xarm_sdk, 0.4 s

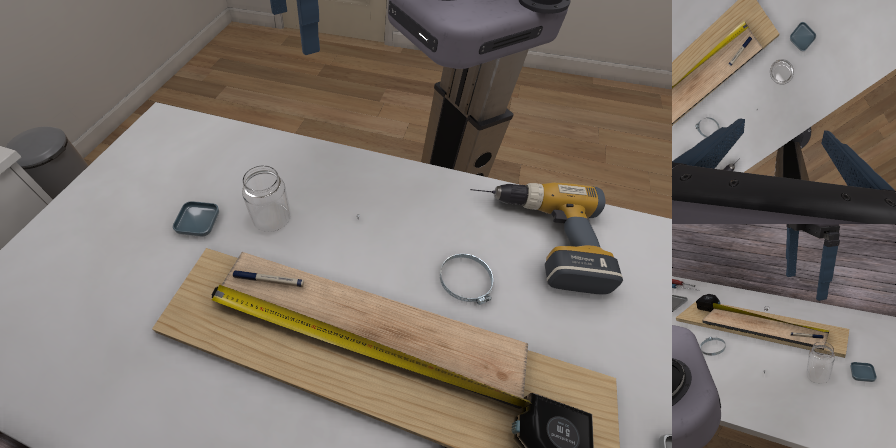R 426 122 388, 0 0 -100, 0 -100 0, 128. Camera 599 696 670, -22 -56 -80, -91 41 -4
arm.set_servo_cartesian([425.5, 122.2, 388.4, 180.0, 0.0, 0.0])
arm.set_gripper_position(850)

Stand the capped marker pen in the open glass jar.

arm.set_servo_cartesian([432.6, 127.3, 379.5, 180.1, -0.5, -1.0])
arm.set_gripper_position(744)
